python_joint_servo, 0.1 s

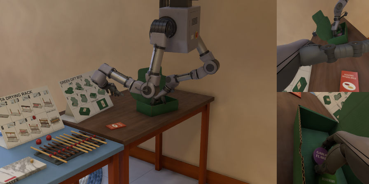R joints -39 1 111 22 -39 -35, 216 -230 819, 0 0 -100, 92 39 0, 52, tips 15 13 125, 23 80 125, 5 79 125, -12 43 56, -28 40 51. L joints 2 9 110 60 -103 -66, 380 160 982, -6 -21 -98, -6 98 -21, 93, tips 115 2 63, 26 -106 124, 5 -106 126, -16 -107 122, -39 -101 104. Torso joints 624. Base. Camera -675 2222 1707, 38 -88 -28, -92 -39 0
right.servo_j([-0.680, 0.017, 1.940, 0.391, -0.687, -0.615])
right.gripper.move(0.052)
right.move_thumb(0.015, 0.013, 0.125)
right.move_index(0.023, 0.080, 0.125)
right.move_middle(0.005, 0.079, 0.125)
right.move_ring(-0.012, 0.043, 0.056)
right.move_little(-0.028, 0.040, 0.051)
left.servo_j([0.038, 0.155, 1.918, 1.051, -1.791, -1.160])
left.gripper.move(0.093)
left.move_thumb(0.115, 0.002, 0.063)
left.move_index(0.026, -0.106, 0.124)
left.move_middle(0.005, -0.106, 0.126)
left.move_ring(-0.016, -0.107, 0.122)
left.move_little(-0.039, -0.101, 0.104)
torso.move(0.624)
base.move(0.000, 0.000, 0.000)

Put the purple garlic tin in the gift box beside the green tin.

right.move_thumb(0.014, 0.013, 0.125)
right.move_middle(0.005, 0.080, 0.125)
right.move_ring(-0.012, 0.042, 0.056)
right.move_little(-0.028, 0.039, 0.051)
left.gripper.move(0.092)
left.move_thumb(0.115, 0.001, 0.064)
left.move_ring(-0.016, -0.106, 0.122)
left.move_little(-0.040, -0.101, 0.103)
